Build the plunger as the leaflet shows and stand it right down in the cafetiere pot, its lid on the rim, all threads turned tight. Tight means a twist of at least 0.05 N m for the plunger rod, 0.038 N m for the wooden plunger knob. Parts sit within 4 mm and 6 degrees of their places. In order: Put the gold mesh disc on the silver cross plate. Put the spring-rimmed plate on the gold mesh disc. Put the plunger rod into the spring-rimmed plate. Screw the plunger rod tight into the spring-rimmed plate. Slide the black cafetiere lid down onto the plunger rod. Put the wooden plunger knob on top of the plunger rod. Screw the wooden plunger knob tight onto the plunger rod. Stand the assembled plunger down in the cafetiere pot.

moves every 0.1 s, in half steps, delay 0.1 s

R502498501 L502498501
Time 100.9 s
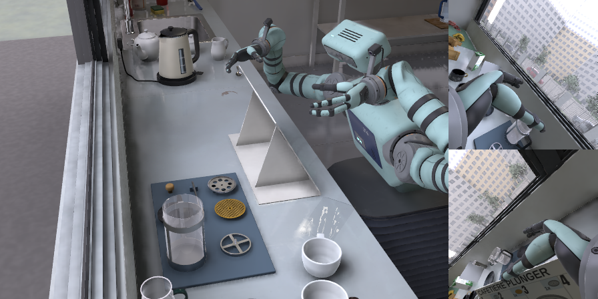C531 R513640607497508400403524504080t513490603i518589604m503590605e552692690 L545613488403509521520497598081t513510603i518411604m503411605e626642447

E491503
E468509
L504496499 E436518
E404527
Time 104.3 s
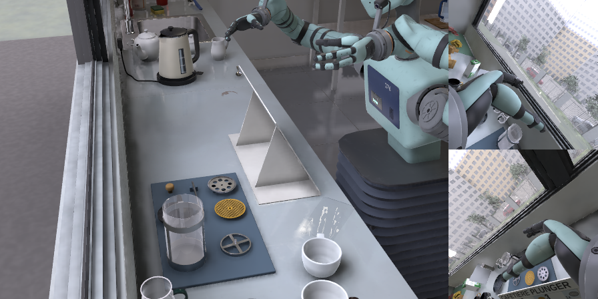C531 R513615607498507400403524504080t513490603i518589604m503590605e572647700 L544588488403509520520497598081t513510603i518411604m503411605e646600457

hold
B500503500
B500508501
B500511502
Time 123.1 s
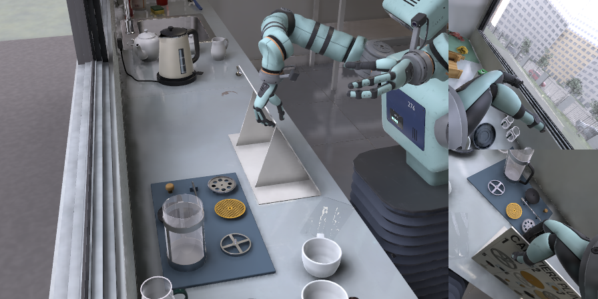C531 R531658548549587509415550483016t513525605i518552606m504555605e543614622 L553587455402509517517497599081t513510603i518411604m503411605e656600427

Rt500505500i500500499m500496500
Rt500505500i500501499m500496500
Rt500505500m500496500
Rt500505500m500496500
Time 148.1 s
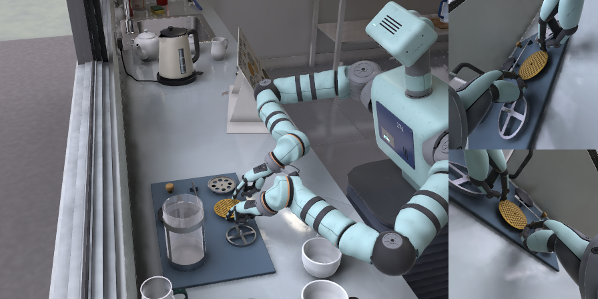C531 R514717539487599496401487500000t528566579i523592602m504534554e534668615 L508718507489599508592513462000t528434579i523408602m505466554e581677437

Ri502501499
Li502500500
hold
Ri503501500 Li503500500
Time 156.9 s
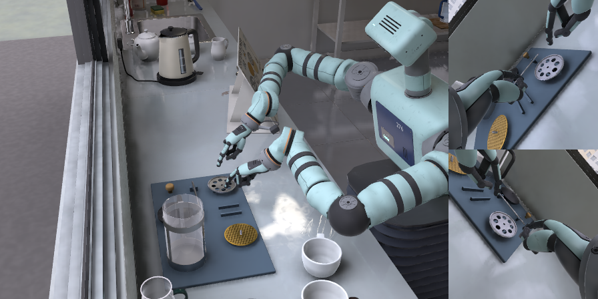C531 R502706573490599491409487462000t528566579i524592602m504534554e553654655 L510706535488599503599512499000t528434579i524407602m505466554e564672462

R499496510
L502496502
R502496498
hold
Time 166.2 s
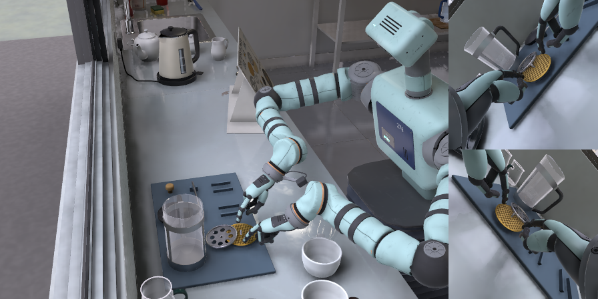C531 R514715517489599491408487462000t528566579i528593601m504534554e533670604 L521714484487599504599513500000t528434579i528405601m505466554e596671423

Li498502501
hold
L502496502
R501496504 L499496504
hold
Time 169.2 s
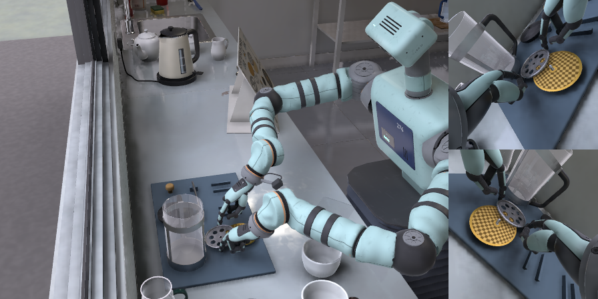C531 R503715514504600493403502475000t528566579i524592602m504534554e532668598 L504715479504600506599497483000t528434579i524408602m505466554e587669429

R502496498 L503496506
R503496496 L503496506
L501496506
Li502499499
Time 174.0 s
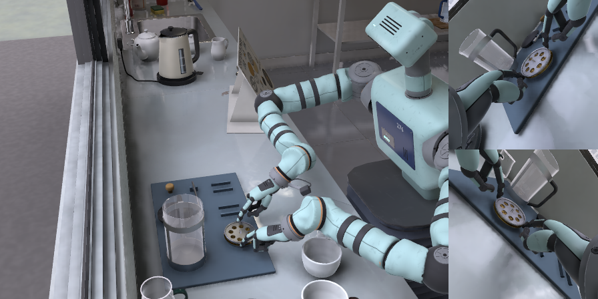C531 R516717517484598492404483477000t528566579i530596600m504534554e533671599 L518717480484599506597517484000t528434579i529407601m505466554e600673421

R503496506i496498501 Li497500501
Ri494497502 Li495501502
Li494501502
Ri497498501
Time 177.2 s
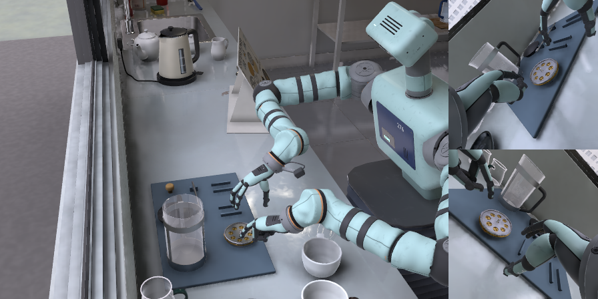C531 R511707519489598483404485478069t513500604i520579606m505583605e532665605 L517708479484598509594518470000t528434579i524408602m505466554e601666419

R426492526458498482500t500513500i500489500m500488500 L486500496507552505500
R424492528456498482500t500513500i500488500m500488500 L484500496507552505500
R424492528456498482500t500513500i500488500m500488500 L482500498507552507500
R426492528456498482500t500510500i500489500m500488500e513512538 L484500498507554507500
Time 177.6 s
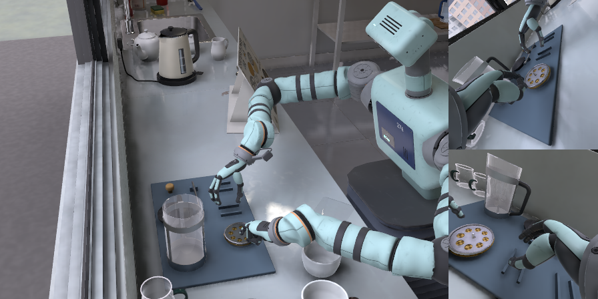C531 R495706523503589454402492480039t513514605i520565605m505568605e535670620 L513709478486597520575523438000t528434579i524408602m505466554e601666420

R428494527456498484500t500503500i500495500m500492500e511510524 L486502498507554507500
R432494523460500485500t500503500i500496500m500495500 L486502498507550507500
R447492519469500488500m500499499 L490500501505542505500
R466496516477500493500t501508498i499494499m500496499 L494498501504530503500
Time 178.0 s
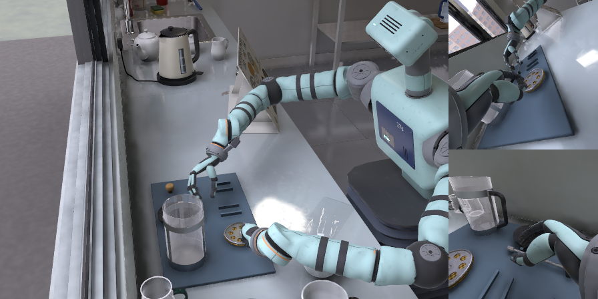C531 R480705527514570430402499480024t513521605i520557606m505558605e537672626 L509710477491595530544531416000t528434579i524408602m505466554e594674426

R483496508t500502500i500498500m500499500 L498496502502516502500
R496494503496502499500t500507498i500497499m500496499
R504494501t499497501i500502501m500500501
Ri500502500
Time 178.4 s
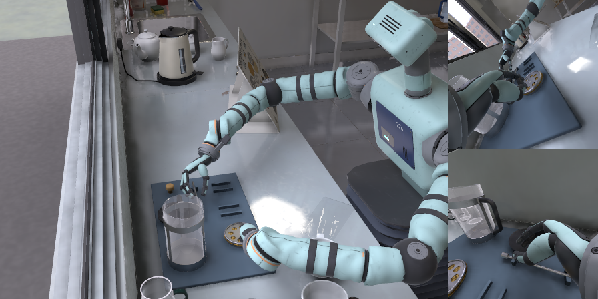C531 R476704529516564425402500480015t513527604i520553605m505555604e538673626 L509710478493594532535532412000t528434579i524408602m505466554e589676430

Rt500496501 L502498500
hold
L502498500
R504496499 L502498498
hold
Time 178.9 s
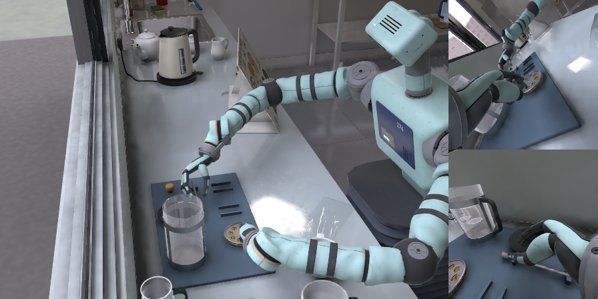C531 R477704529515564425402500480020t513523605i520556605m505556606e538673626 L509710478493595532535532412000t528434579i524408602m505466554e589676430

hold
hold
R505508491t500503499m500498499
R507520479t500507499i500498500m500496499
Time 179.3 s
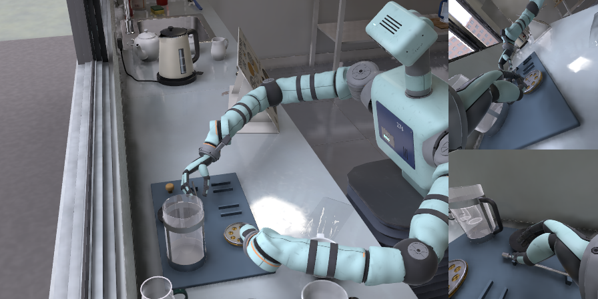C531 R477704528515564425402500480020t513523605i520556605m505556606e538673626 L509710477493595532535532412000t528434579i524408602m505466554e589676430

R510526473t500502500i501500500m500499500
R510528471t500504499i500498499m500498499
R509522477t500497500i500499500m500501500
R508516485
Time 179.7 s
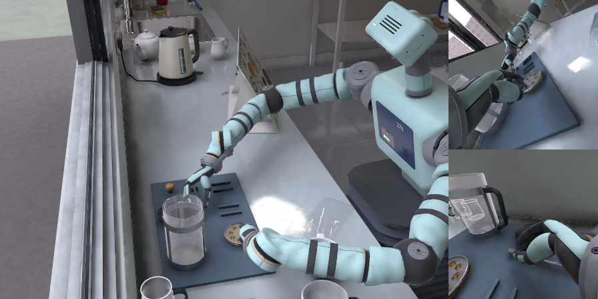C531 R478711522516564425402500480014t513528604i520554605m505554605e537677621 L509710477493595532535532412000t528434579i524408602m505466554e589676430

R506512489t500497501i500500501 L502496502
R503512490m500501501
R503510494
hold
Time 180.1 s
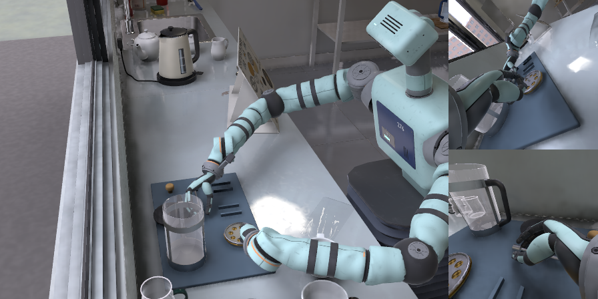C531 R479714519515564425402500480017t513524604i520554606m505554605e537679618 L509710477493595532535532412000t528434579i524408602m505466554e589676430

hold
Rt500503500i500496500m500497500
Rt500505500i500494500m500495500
Rt500505500i500494500m500495500
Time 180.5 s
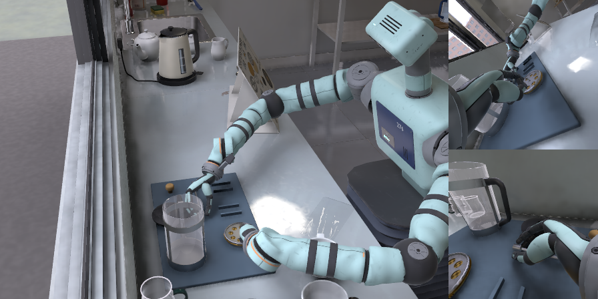C531 R479714519515564425402500480014t513526605i520552606m505553605e537680618 L508710477493595532535532412000t528434579i524408602m505466554e589676430

R502496500t500505500i500493500m500495500
Rt500505500i500499500m500499500
Rt500504499i499497499m500498499
Rt501510496i498494497m500495497
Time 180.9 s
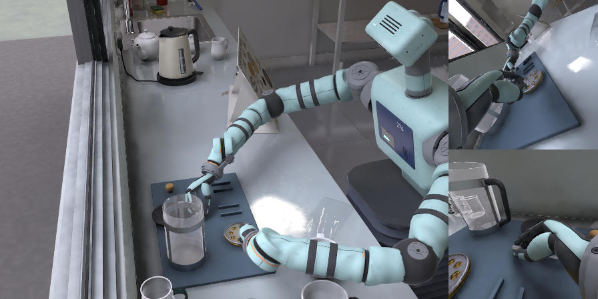C531 R479714519515564425402500480007t513529605i521549606m505550606e537680618 L508710477493595532535532412000t528434579i524408602m505466554e589676430

Rt502515494i498491496m499492496
Rt501515494i498491496m499492496
Rt501515494i498491497m499492496
Rt501515494
hold
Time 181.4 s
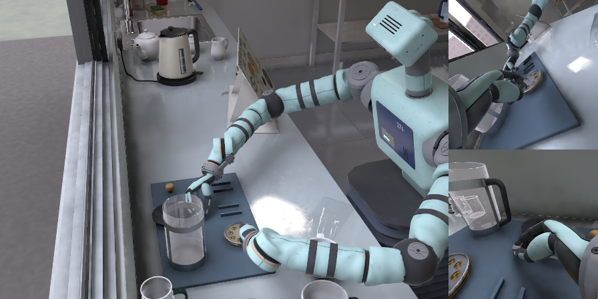C531 R479714519515564425402500480004t513531604i520547605m504549605e537680618 L508710477493595532535532412000t528434579i524408602m505466554e589676430

hold
R504486501508500501500
R504476501516500504500
R504472499520500505500
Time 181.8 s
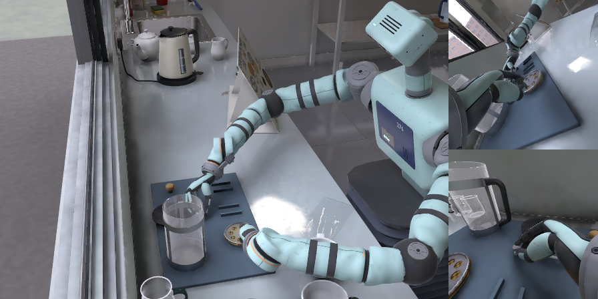C531 R479713519515566426402500480004t513531604i520548606m504548605e537679618 L508710477493595532535532412000t528434579i524408602m505466554e589676430

R503472496526500505500
R503468496533500506500
R504466497541500508500
R505464495543500508500t499515494m501495498
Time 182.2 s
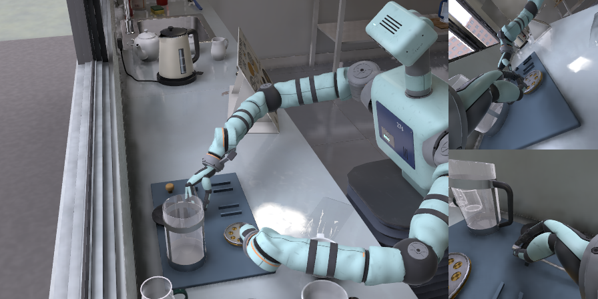C531 R479708519512580441402500480004t514531604i520548606m504547604e534671614 L508710477493595532535532412000t528434579i524408602m505466554e589676430

R505464495541500508500
R503472496535500507500
R502478498526500505500m500492497
R504488499514498504500
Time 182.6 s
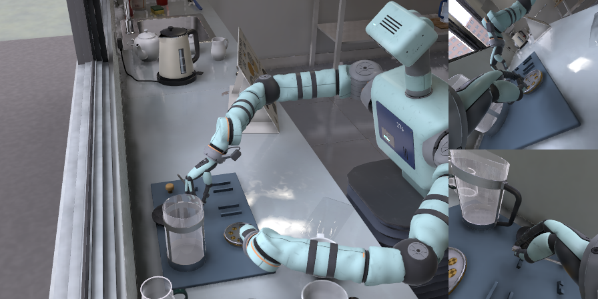C531 R479702519506594467402500481004t511531604i520547606m506549606e531661606 L508710477493595532535532412000t528434579i524408602m505466554e589676430

hold
R502496502500500500500t503514495m498490495
hold
R504496501502500500500t504510497i499495498m499492496
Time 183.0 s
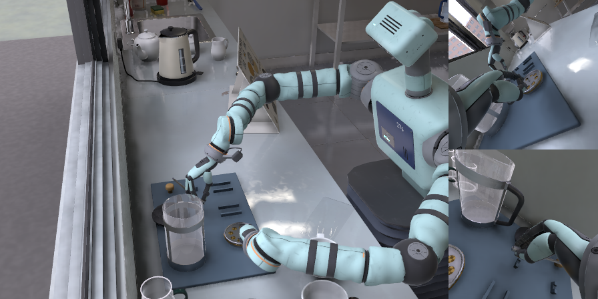C531 R479701519505596473402500480003t510532604i520546605m506549606e531659604 L508710477493595532535532412000t528434579i524408602m505466554e589676430

R511494495509492505500t503509497m500494497e498490488 L502502500
R517494490519484509500t503510497 L502506500
R526492485529476512500i499495498 L504508503
R533490480536468517500t501507498i500496499m500498499 L504506503
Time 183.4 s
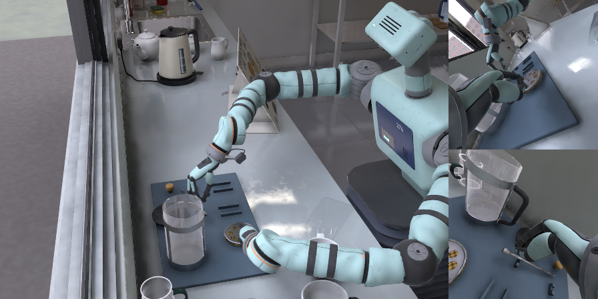C531 R480701518503598481403498474000t513536602i519544604m505544604e531657602 L508711477493595532535532412000t528434579i524408602m505466554e589677430

R537490479540464519500t500496502i501501501m500501502 L502508502
R537492479540464519500t500499502i501498501m500498502 L502508502
R535494480536462519500 L502508502
R533492482530458516500t500500501i500498499m500500499 L502508502
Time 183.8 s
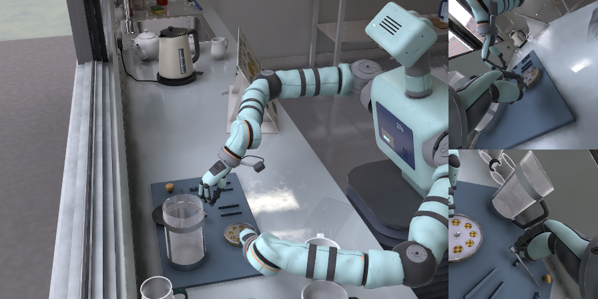C531 R487700514491599509414497449000t513535604i520544606m505544605e531652594 L508714477493595532535532412000t528434579i524408602m505466554e589678430

R528494484520450515500t501507498i498495498m500496498 L504506503
R517496492507464509500t501514494i498493497m500493496 L504502503
R506498501500486502500t501512495m500494498 L502498502
Rt500503499i500498499m500499500
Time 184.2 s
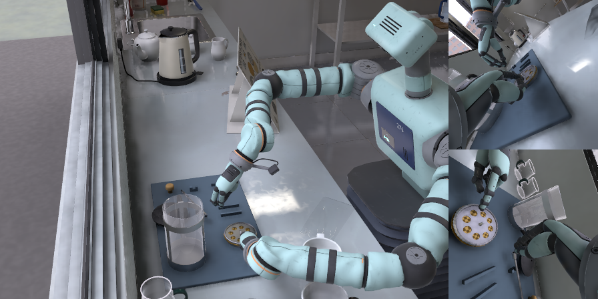C531 R492699510475595519435498424000t513537604i520542605m505542605e531652593 L509716477493594532535532412000t528434579i524408602m505466554e589679431

hold
R502496502498500498500t500502499
R497498508489504492500t500497500i500503501m500504500
R490500515478508483500t500490500i500510501m500511501
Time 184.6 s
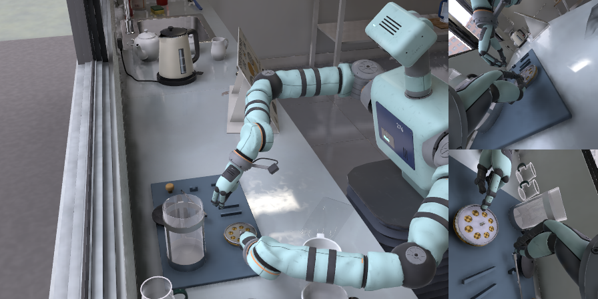C531 R492699510475595518436498423000t513536604i521542605m505542605e531652594 L508716477493595532535532412000t528434579i524408602m505466554e589679431

R481502520467510473500t500486500i500513500m501515501
R477504523458512466500i500510499m500512500
R475506525454514464500i499508499
R474506527452514463500
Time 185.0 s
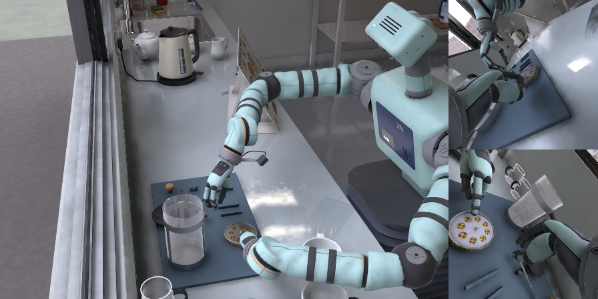C531 R489700513495600496429494429017t513524604i521553605m506555606e531657602 L508716477493595532535532412000t528434579i524408602m505466554e589679431

R474506527452514463500
R476508525452514463500
R476510525453516461500
R476510525453516461500
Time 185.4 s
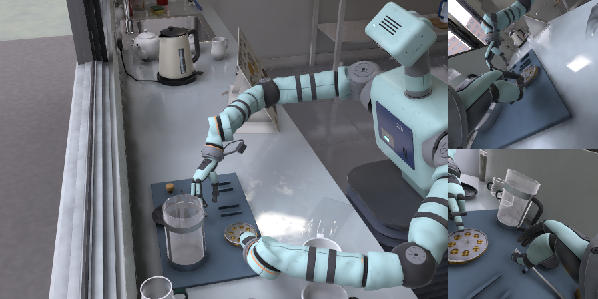C531 R484702517521590461420492440023t513522604i520557605m506558605e533667611 L508716477493595532535532412000t528434579i524408602m505466554e589679431

R479512523454514464500
R481512520458512468500
R488508515467510475500
R495504509476508483500
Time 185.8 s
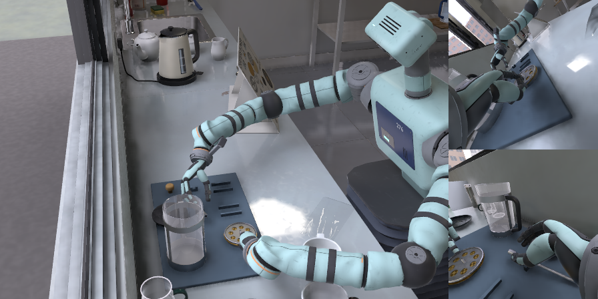C531 R479704521537563431413498451023t513522604i520557605m506558605e536680614 L508716477493595532535532412000t528434579i524408602m505466554e589679431

R499500504487504490500
R502498502
hold
hold
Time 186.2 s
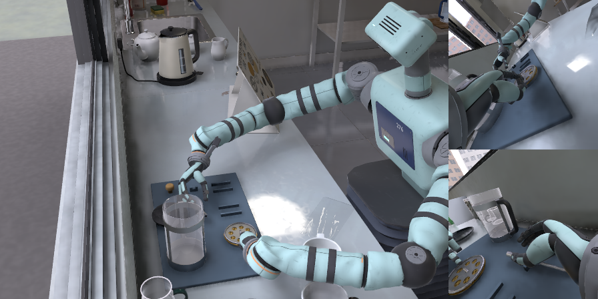C531 R477705522539551423411500455023t513522604i520557605m506558605e538684614 L508716477493595532535532412000t528434579i524408602m505466554e589679431

R508508489
R513518480500502500500
R515518480500504500500
R513514481
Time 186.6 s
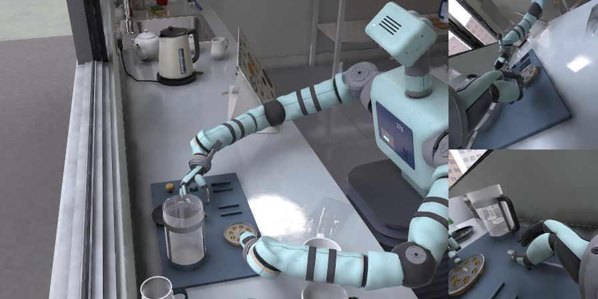C531 R479707519539551423411500455023t513522604i520557605m506558605e538685612 L508716477493595532535532412000t528434579i524408602m505466554e589679431

R510510485
R508508489
R505504495
hold
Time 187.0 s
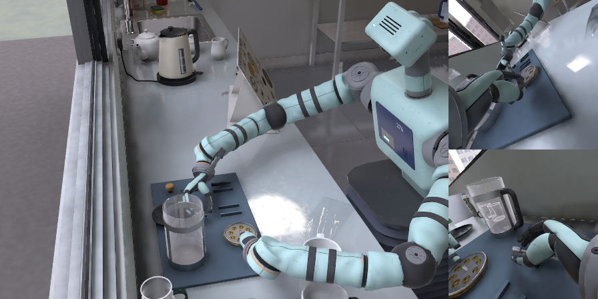C531 R480711516538551423410500456023t513522604i520557605m506558605e539687610 L508716477493595532535532412000t528434579i524408602m505466554e589679431

hold
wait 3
R504494503
hold
hold
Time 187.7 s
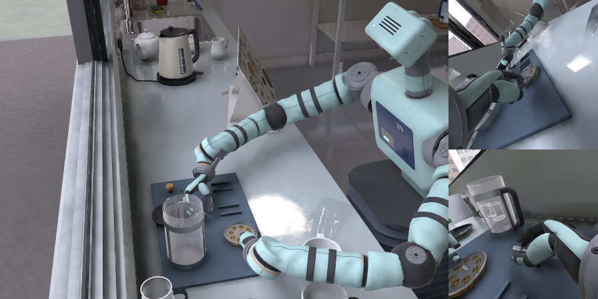C531 R480711516538551423410500456023t513522604i520557605m506558605e539687610 L508716477493595532535532412000t528434579i524408602m505466554e589679431

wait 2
R502498500t500502500i500499500m500497500
Rt500504500i500497500m500495500
Rm500495500
Rt500503500i500497500m500495500
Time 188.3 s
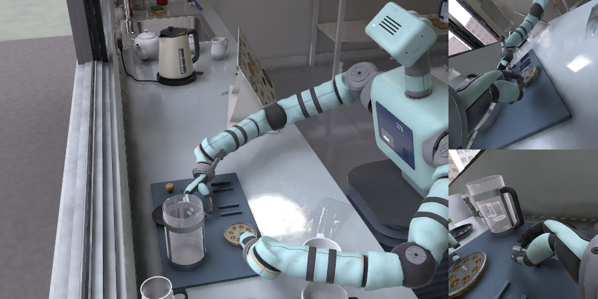C531 R480711516538551423410500456019t513524604i520556605m506555605e539687610 L508716477493595532535532412000t528434579i524408602m505466554e589679431

Rt500503500i500497500m500495500
Ri500497501m500495500
Rt500503501i500497501m500495500
Rt499503500i500496500m500495500
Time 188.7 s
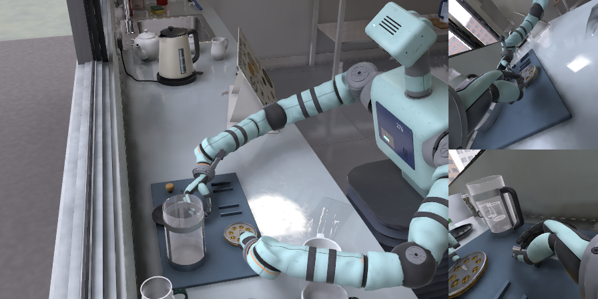C531 R480711516538551423410500456011t513527604i520553605m506549606e539687610 L508716477493595532535532412000t528434579i524408602m505466554e589679431

Rt499499500i500494500m500500499
Ri500494499
Ri500494500
Ri500494500
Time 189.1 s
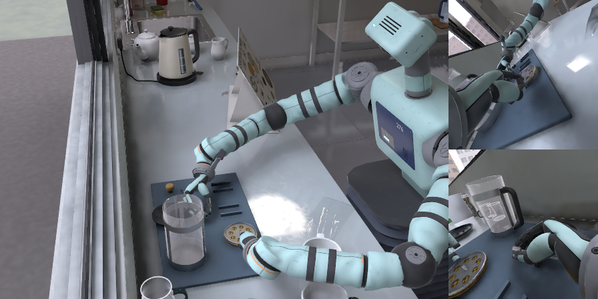C531 R480711516538551423410500456009t512526605i520546605m506549605e539687610 L508716477493595532535532412000t528434579i524408602m505466554e589679431

Rt501508498i500498499m499497499
Rt502515496i499496497m499494498
Rt501511497i499499498m500496499
Rt501510497i499497498
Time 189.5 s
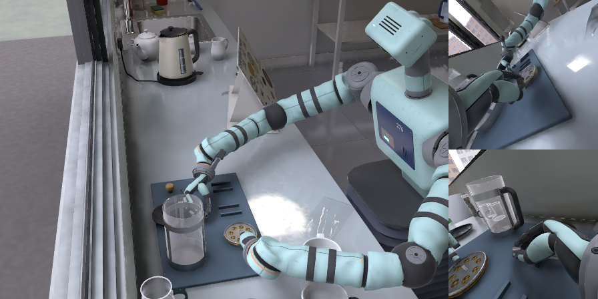C531 R480711516538551423410500456005t513528604i520545605m505547605e539687610 L508716477493595532535532412000t528434579i524408602m505466554e589679431

Rt501511497i498495498m500495498
Rt501511496i498494497m499494497
Rt501512496i499493497m499493497
Ri499493498
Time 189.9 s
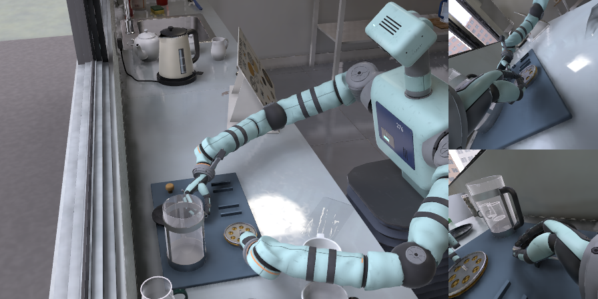C531 R480711516538551423410500456005t513529604i520545605m505547605e539687610 L508716477493595532535532412000t528434579i524408602m505466554e589679431

Rt500512496i499494498
R504494501502500502500
R504486501509500505500 L502498502
R504476501519500509500 L502500502
R506472497528498514500 L502502502
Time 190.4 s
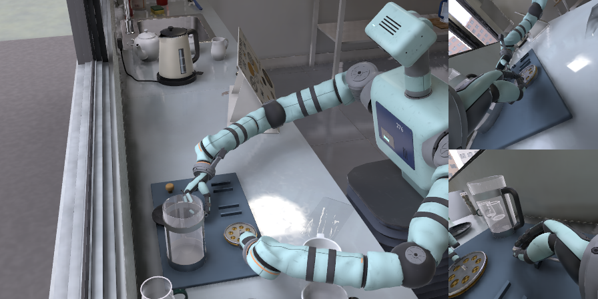C531 R480710516536556426410500456005t512529604i520545605m505547605e538685611 L508716477493595532535532412000t528434579i524408602m505466554e589679431

R511472495536498519500t501513496m500493496e476432497
R513472492547496524500t501515495i499494497m500491495e476416485
R518470488561494530500t502516494i498493497m500490495e476412465 L502498500
R520468487566492535500t502518494m499490495e481416447 L504500501
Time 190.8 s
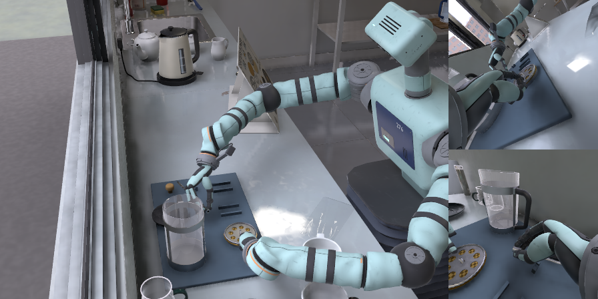C531 R482705515526581448411499454005t512528604i520544604m506548605e533670611 L508716478493595532535532412000t528434579i524408602m505466554e589679431

R518468486568490537500
R520470485561484538500
R522478483554476537500 L502498502
R526486483538460533500
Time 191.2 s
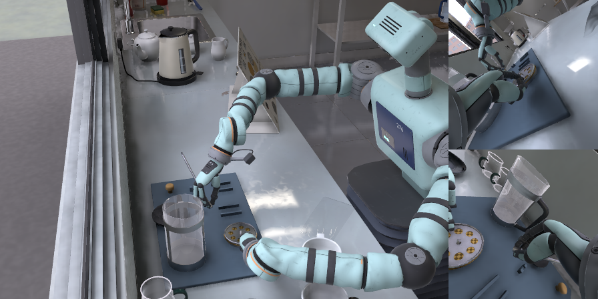C531 R485700513501600493417498445004t512529604i519544605m505548605e531654600 L508717477493595532535532412000t528434579i524408602m505466554e589680431

R528492484524444529500 L502498502
R528494486521438527500t502511496i500496499m500492496
R528494486519438525500 L502498502
R528496484517438524500t501511496
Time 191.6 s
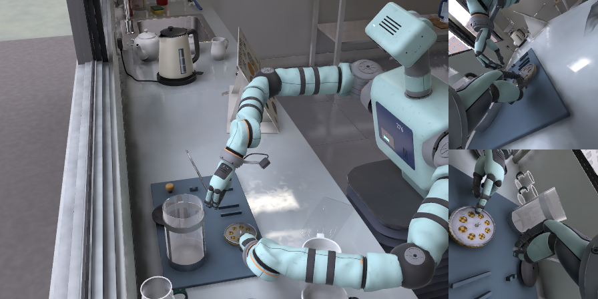C531 R490699509477597509448495415005t512529604i520545605m505548605e531651597 L508717477493595532535532412000t528434579i524408602m505466554e589680431

R526496485515438524500t500513496i499494498 L502498502500500498500
R526496489510436519500t500515495i498494497m500491495e499506508
R525498491504432513500t501516494i498493497m500490494 L502498502
R525500491501430506500t501517493
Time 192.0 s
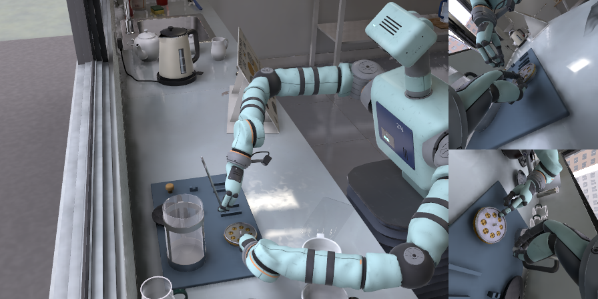C531 R495699505458591502495499400004t512529604i520544605m505547605e531652599 L508718477494594532535532412000t528434579i524407602m505466554e589680431

R523500491498432502500 L502500502
R521500491498430502500
R521502491498430502500 Li500501501
R521500491498430502500 Li500502501
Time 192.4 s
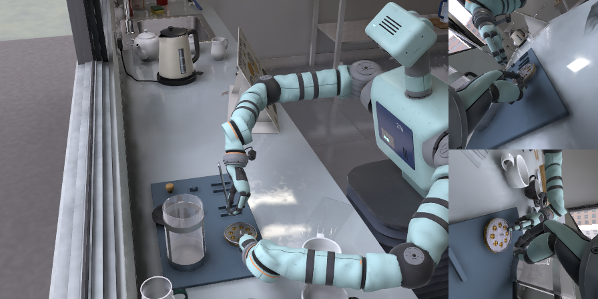C531 R499699502461590479547500412004t512529604i520544605m507547604e531659599 L508718477494594532535532412000t528434579i524407601m505466554e589680431

R521500491498430502500 L504500503
R519502492497434504500
R517502492497444504500 L502500502
R513506494500462502500 L502502502i500503501
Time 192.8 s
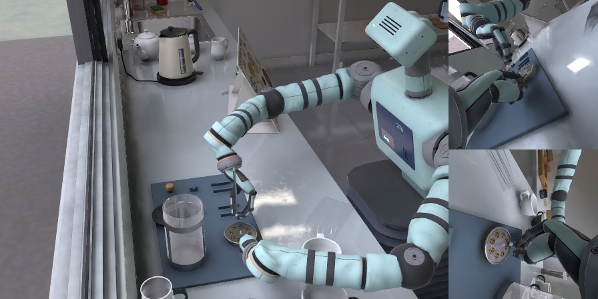C531 R504700499475588460584499446004t512529604i520544605m507547604e532665590 L508718477494594533535533412000t528434579i524406601m505466554e589680431

R508514499500480500500
R504518503500492500500t501512496i499497499m498492496 Li499504501
R502520502
R502512502502500502500 L502502502i499505502
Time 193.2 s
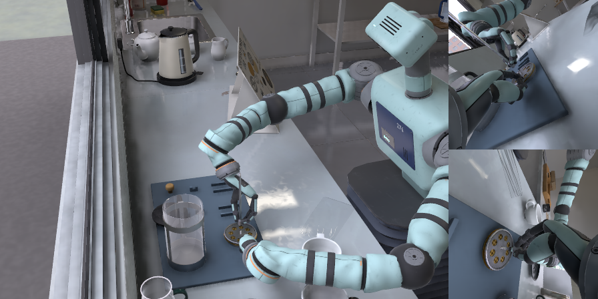C531 R505704498482588457591499459005t512529604i520545605m506547604e534666583 L508718477494594533535533412000t528434579i524406601m505466554e589681431

hold
hold
hold
R501504506488500500500 Li500506502
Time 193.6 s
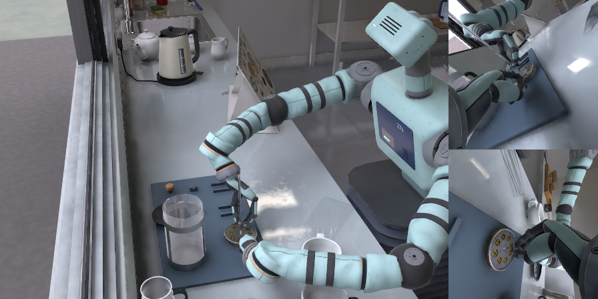C531 R505705498481588457591500459005t513529604i519545605m505547604e534667583 L508718477494594533535533412000t528434579i524406601m505466554e589681432

R501512506479500503500
R501512506484500502500
R503508504492500501500 Li499507503
R504506503
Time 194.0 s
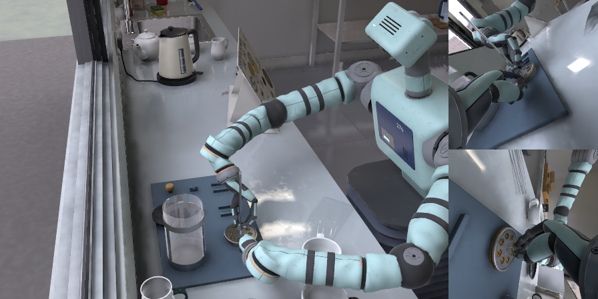C531 R505708499480583448591497460004t513529604i519545605m505547604e534672587 L508718478494594533535533412000t528434579i525407601m505466554e589681432

R502506502
hold
hold
Li499506502
